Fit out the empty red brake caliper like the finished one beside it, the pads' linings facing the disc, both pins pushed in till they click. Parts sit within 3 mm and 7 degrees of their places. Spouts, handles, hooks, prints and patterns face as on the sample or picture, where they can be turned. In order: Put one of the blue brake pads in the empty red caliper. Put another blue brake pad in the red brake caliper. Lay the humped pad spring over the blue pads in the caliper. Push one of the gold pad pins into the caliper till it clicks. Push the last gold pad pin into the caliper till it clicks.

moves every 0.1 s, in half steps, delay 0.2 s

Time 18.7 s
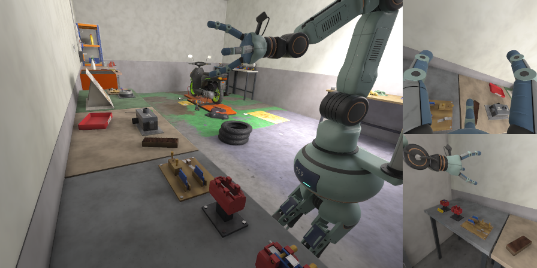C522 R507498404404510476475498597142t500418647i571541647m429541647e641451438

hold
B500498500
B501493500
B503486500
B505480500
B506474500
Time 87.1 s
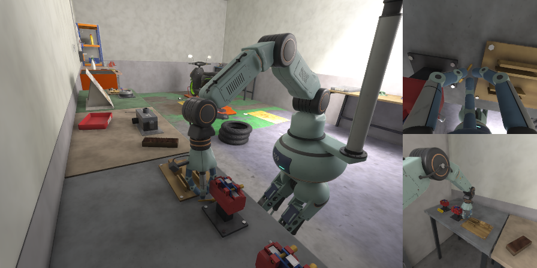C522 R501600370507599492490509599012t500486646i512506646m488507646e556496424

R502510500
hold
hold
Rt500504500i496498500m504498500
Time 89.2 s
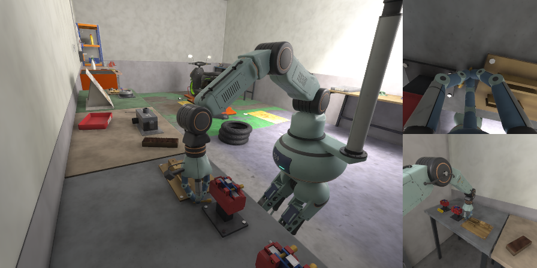C522 R497603367507599493483509598000t500493646i506504646m494504647e553502421

R473502483500486504500
R473500481500486504500
R475502481500486502500
R475502481500486502500
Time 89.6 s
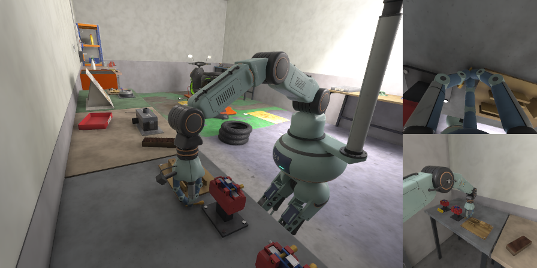C522 R491603363505600494473508596000t500493646i506504646m494504647e551510419

R475502483500488502500
R477502485500488502500
R482502487500490502500
R486502488500492500500
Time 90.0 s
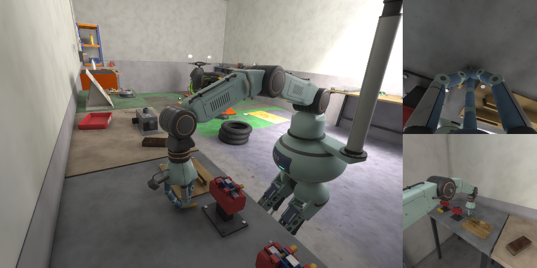C522 R486603359505600494464507593000t500493646i506504646m494504647e549520416

R488502492500494500500
hold
hold
hold
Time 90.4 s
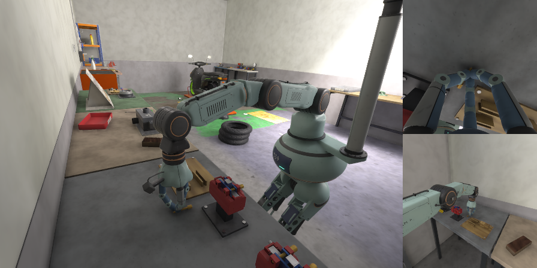C522 R483603357505600495459507591000t500493646i506504646m494504647e548530414

Rt500506497i492495494m509494494
Rt500497499i500500497m500499497
Rt500488501i510505500m490505500
Rt500486501i512507501m487507501
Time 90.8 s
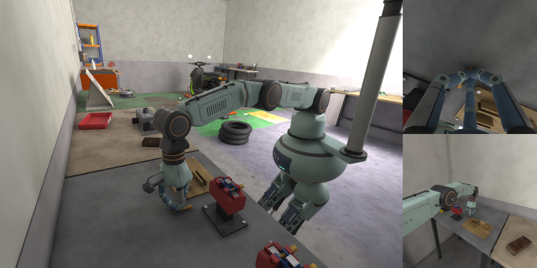C522 R483603357505600495459507591000t500493646i506504646m494504646e548530414

Rt500488501
Rm493504501
R500498498t500498500
Ri502501500
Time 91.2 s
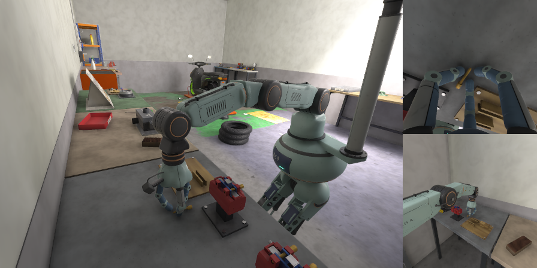C522 R483603357505600495459507591024t500479647i517510646m483510647e547531414

R500494500
R502482502502504500500
R508472504502516502500
R516472503504532504500
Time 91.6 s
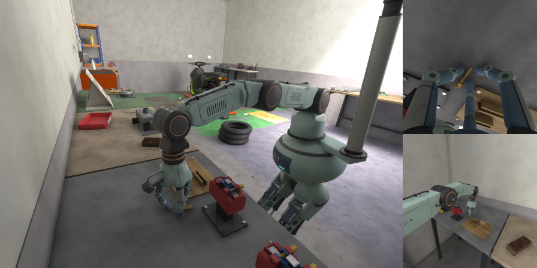C522 R483602357505600495459507591028t500477647i519511646m481511647e548531414

R524476507506542504500
R530486509506546502500
R534494511504544502500
R538500511504540502500
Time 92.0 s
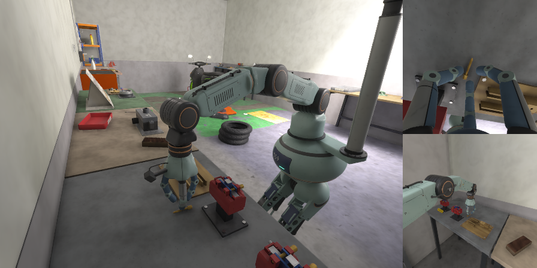C522 R487596359501600497483503599028t500478647i519511646m481511647e550519415

R530498509504530502500
R514498504502514502500
hold
hold
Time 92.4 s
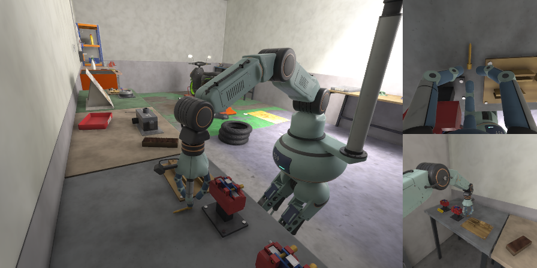C522 R493596361500600500509500600028t500478647i519511646m481511647e555507416

R500514500500504500500
R502526498500506498500
R502530498502504498500
R500526498
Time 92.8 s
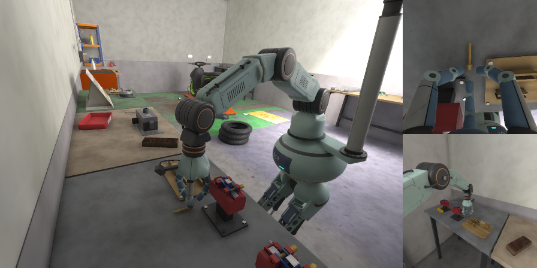C522 R494598361499600500511500599028t500478647i519511646m481511647e555507416

R500522500
R500514500
R500508500
hold
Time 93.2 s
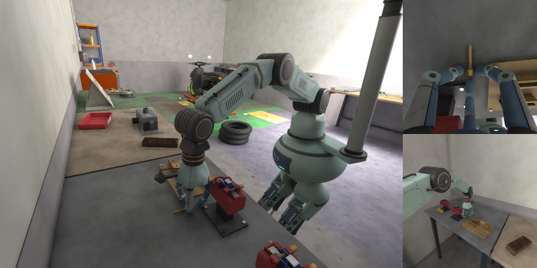C522 R494603360500600501512499599028t500478647i519511646m481511647e554510415

hold
R500504500
R500502500
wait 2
Rt500505500i496498500m505497500
hold
Rt500505500i496498500
Rt500505500i496498500m505497500
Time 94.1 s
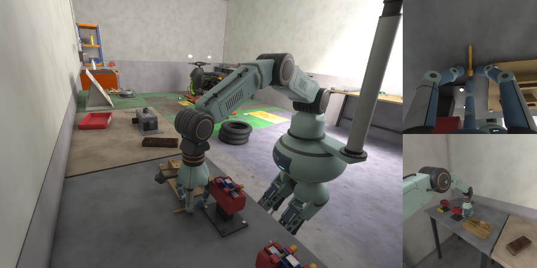C522 R494603360500600500512500599024t500480647i518510646m483510647e554511415

Rt500505500i496498500m505497500
Rt500505500i496498500
Rt500505500i496497500m505497500
Rt500499500i500499500m505497500
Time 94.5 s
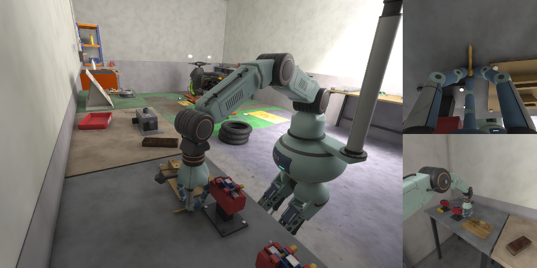C522 R494603360500600500512500599012t500486646i513508647m488507647e554511415

Rt500499500m505497500
Rm505497500
Rt500506498i493496497m504498497
Rt500511495i487492493m509495493
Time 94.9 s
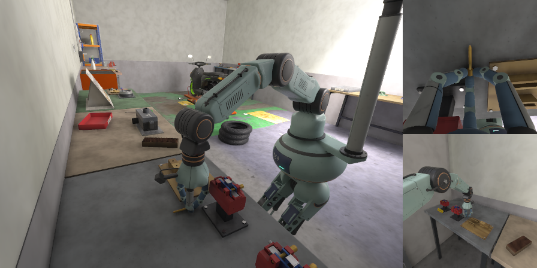C522 R494603360500600500512500599008t500487647i513508647m493504647e554511415

Rt500515493i482490490m513493490
hold
Ri485489490
Rt500512494
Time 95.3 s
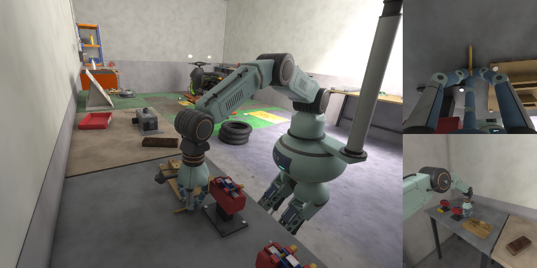C522 R494603360500600500512500599003t500490646i510507646m495503645e554511415

Ri485488490
hold
R500496500
R500490500
R500482500t500508496i490491494m507495496
R500476500
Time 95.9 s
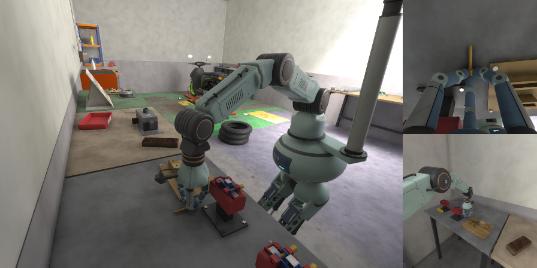C522 R494603360500600500512500599003t500490646i510507646m496503645e554511415

R500470500i490490493
R500460500m507495495
R500464500
hold
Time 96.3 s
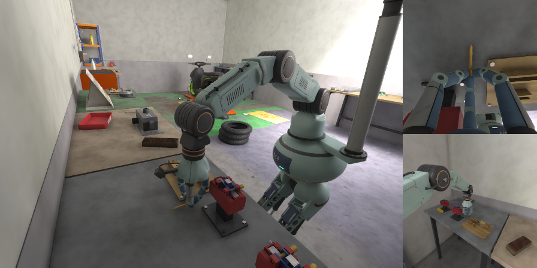C522 R494598360500600500512500599003t500489646i511507646m495503646e555508415

hold
hold
hold
R500470500
